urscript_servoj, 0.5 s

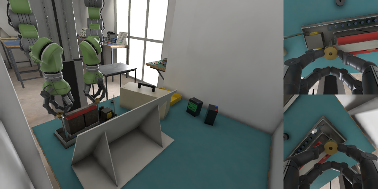R joints 3 -10 44 69 133 130 -100, 481 -220 140, -1 0 -100, -65 -76 0, 20, tips 18 -17 146, 18 19 146, -18 5 141, -18 -5 141. L joints -33 -4 61 35 142 114 -101, 466 -52 141, 0 0 -100, -12 -99 0, 20, tips 18 17 146, 18 -19 146, -18 -5 141, -18 5 141. Torso joints 836. Base. Camera 1060 -357 494, -59 67 -45, 72 69 7
servoj([0.0554, -0.1716, 0.7706, 1.2045, 2.3161, 2.2770, -1.7398]) # right
rq_move(215) # right
set_thumb([0.018, -0.017, 0.146]) # right
set_index([0.018, 0.019, 0.146]) # right
set_middle([-0.018, 0.005, 0.141]) # right
set_ring([-0.018, -0.005, 0.141]) # right
servoj([-0.5753, -0.0612, 1.0665, 0.6166, 2.4868, 1.9867, -1.7697]) # left
rq_move(214) # left
set_thumb([0.018, 0.017, 0.146]) # left
set_index([0.018, -0.019, 0.146]) # left
set_middle([-0.018, -0.005, 0.141]) # left
set_ring([-0.018, 0.005, 0.141]) # left
set_torso([0.836])
set_base([0.000, 0.000, 0.0000])

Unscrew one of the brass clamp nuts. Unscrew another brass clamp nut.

servoj([0.0972, -0.2505, 0.9286, 1.0868, 2.3542, 2.2039, -2.8228]) # right
rq_move(245) # right
set_thumb([0.019, 0.013, 0.130]) # right
set_index([0.018, -0.024, 0.120]) # right
set_middle([-0.018, -0.022, 0.123]) # right
set_ring([-0.018, 0.023, 0.123]) # right
servoj([-0.5972, 0.0542, 0.8804, 0.7244, 2.4545, 2.0395, -0.6822]) # left
rq_move(244) # left
set_thumb([0.018, -0.011, 0.131]) # left
set_index([0.018, 0.020, 0.124]) # left
set_middle([-0.018, 0.019, 0.126]) # left
set_ring([-0.018, -0.019, 0.126]) # left
set_base([0.000, 0.000, 0.0004])
